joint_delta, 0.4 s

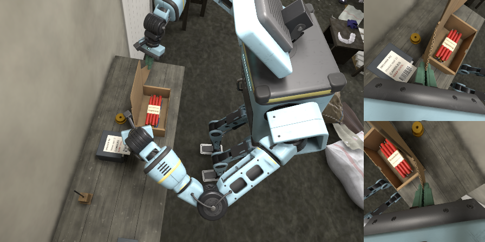R joints 128 45 -116 105 -81 59 -1, 513 -191 183, 15 22 -96, 84 -54 0, 2. L joints 77 36 -52 92 82 -77 -32, 559 131 161, 15 -55 -82, -97 -24 -1, 2. Torso joints 458. Base. Camera 472 516 1022, -11 -44 -89, -99 4 10

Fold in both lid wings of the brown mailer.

R521486483557433495762502 L465527496624376535756502
